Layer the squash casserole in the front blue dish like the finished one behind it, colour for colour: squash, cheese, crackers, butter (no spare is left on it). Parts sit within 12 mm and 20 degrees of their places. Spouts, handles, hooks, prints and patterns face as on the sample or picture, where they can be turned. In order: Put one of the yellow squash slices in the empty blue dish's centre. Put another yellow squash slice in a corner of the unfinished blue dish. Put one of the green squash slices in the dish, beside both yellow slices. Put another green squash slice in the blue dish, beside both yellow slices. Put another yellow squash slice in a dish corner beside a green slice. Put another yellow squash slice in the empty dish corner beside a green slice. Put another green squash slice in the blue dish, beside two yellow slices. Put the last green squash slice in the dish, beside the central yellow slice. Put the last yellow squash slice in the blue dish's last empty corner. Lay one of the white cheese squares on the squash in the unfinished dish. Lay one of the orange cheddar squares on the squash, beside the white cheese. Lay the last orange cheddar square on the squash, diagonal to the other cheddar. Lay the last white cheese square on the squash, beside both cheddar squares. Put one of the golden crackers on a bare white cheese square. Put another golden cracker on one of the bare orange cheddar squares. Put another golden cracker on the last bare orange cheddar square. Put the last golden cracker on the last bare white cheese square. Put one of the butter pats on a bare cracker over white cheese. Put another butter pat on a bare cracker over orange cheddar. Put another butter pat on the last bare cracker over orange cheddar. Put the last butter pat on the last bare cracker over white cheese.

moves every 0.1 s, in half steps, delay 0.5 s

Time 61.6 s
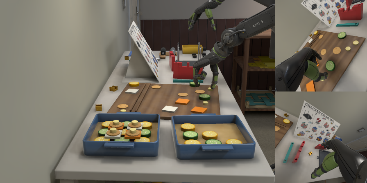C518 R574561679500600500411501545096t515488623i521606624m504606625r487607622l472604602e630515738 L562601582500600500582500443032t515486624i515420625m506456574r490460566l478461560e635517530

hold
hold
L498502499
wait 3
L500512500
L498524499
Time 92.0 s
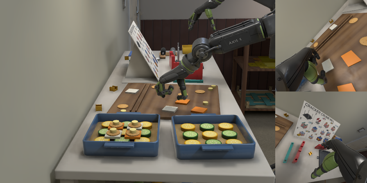C518 R573561679500600500411501545096t515488623i521606624m504606625r487607622l472604602e630515738 L526607553498600501592503461029t516484607i516423607m506457574r490460566l479461559e618533528

L503512502
L503526502
L502536501500502500500
L502538501
L502530501
L502520501
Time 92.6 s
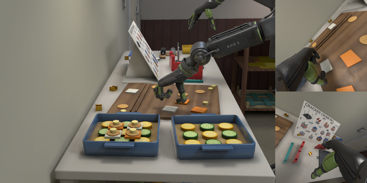C518 R574561679500600500411501545096t515488623i521606624m504606625r487607622l472604602e630515738 L526609553497600501592503461030t516484607i516422607m506457574r490460566l479461559e617534529

hold
Lt501490499i501510500
L502508501t500498500i500502500m500500499
L502508501t501496499i501504499m500500497r500500498l500500498
Lt501494499i501505498r500500497l501500497
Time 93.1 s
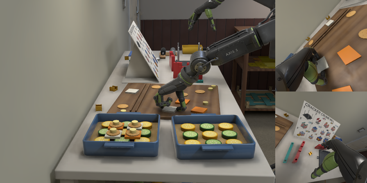C518 R574561679500600500411501545096t515488623i521606624m504606625r487607622l472604602e630515738 L526617553497600501592503461030t516484607i516422607m506457574r490460566l479461559e614537529

Lm500500497r500500497
Lt500494499i500507498m500500497r500500497l501499497
Li501507499m500500497r500500497
Lm500500497r500500497l500500498
Lt500494499m500500497r500500497l500500498
